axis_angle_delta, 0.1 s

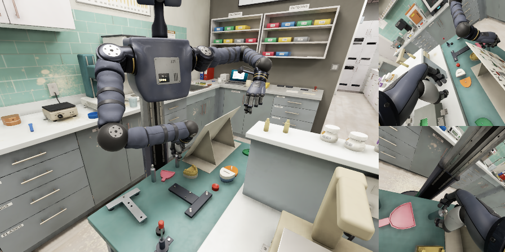R 188 -2 63, 0 0 -100, -100 7 0, 27, tips 15 26 124, 24 68 125, 6 68 125, -10 40 66, -21 39 60. L 359 300 310, 0 0 -100, -45 90 0, 16, tips 15 -32 124, 23 -62 125, 6 -63 125, -10 -40 66, -21 -39 59. Base. Camera 867 -377 566, -77 51 -39, 55 84 1

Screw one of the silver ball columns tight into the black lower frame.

right position: 0.0 0.0 0.0; rotation: -0.28 -0.10 -0.96 0.2; gripper: 1.9; thumb: 0.0 0.4 0.0; index: 0.0 -0.5 0.0; middle: 0.0 -0.4 0.0; ring: -0.1 0.0 0.0; little: 0.0 0.0 0.0
left position: 0.0 0.0 0.0; gripper: 1.6; thumb: 0.0 0.0 0.0; index: 0.0 0.0 0.0; middle: 0.0 0.0 0.0; ring: 0.0 0.0 0.0; little: 0.0 0.0 0.0
